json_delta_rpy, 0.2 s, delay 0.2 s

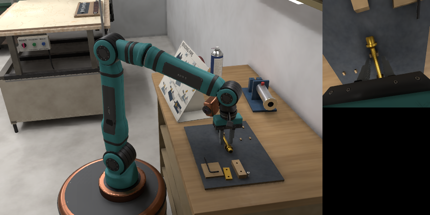R 519 -316 35, 0 0 -100, -100 3 0, 30. Base. Camera 94 -1432 863, 12 86 -49, 99 -15 -3

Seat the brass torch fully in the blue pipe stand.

{"arm": {"position": {"x": -0.1, "y": 0.2, "z": -0.5}, "grip": 0.00}}
